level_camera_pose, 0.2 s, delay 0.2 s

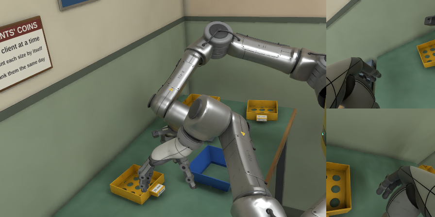R -38 693 1043, 2 100 1, -30 0 96, 52, tips 13 16 134, 26 85 135, 7 85 136, -11 44 71. L -38 567 723, 0 100 0, 99 0 -14, 104, tips 9 10 133, 25 -112 135, 6 -113 135, -11 -113 131. Base. Camera 807, -4 44 90, 100 10 0
R490673511502600501470500596052t500500500i500500500m500500500r500500500 L491642431500600500599500486104t500500500i500500500m500500500r500500500 B500500500

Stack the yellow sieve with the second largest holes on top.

R478681493500600500423500564052r500500499 L491642431500600500599500485104
